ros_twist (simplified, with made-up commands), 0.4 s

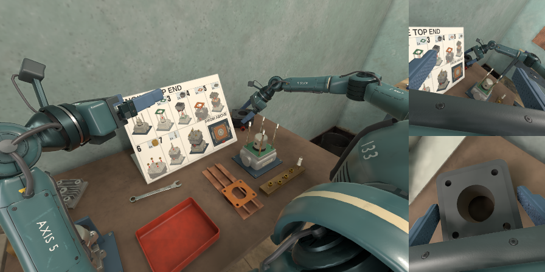R 669 -217 56, 39 51 -77, 79 -62 -1, 110. L 445 318 369, 48 -88 -7, -84 -48 26, 110. Base. Camera 70 389 525, 69 -43 -58, -54 -84 -2

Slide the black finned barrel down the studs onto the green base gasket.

right_twist: {linear: {x: -0.001, y: -0.002, z: 0.001}, angular: {x: 0.00, y: 0.00, z: 0.00}}
right_gripper: {position: 0.086}
left_twist: {linear: {x: 0.000, y: 0.000, z: 0.000}, angular: {x: 0.00, y: 0.00, z: 0.00}}
left_gripper: {position: 0.110}
cmd_vel: {linear: {x: 0.000, y: 0.000}, angular: {z: 0.000}}
